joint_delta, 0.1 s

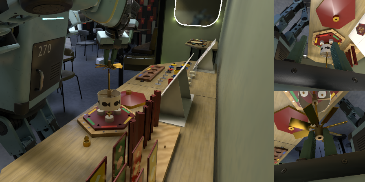R joints 123 30 -103 111 124 -66 129, 353 -31 285, -23 33 -92, -83 -56 1, 17. L joints 128 78 -103 110 -57 93 -74, 357 353 320, -13 -40 -91, 95 -32 1, 50. Torso joints 495. Base. Camera 533 -796 468, -7 93 -37, 99 9 4

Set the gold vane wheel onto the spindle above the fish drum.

R497498498502495505503484 B500500500
